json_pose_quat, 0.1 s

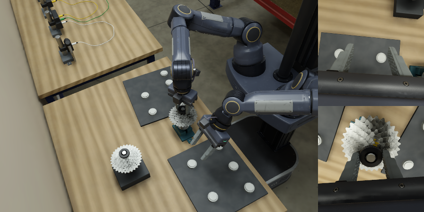R 506 -12 176, 0 0 -100, -45 89 0, 40. L 561 209 224, 55 1 -84, 2 -100 0, 59. Base. Camera 844 630 1123, -21 -58 -78, -90 44 -8
{"right": {"position": [0.506, -0.012, 0.176], "rotation": [0.001, 0.233, -0.972, 0.002], "gripper": 0.040}, "left": {"position": [0.561, 0.209, 0.224], "rotation": [0.003, -0.958, -0.009, -0.287], "gripper": 0.059}, "base": [0.000, 0.000, 0.000]}

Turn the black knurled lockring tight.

{"right": {"rotation": [0.002, 0.035, -0.999, 0.002], "gripper": 0.001}}
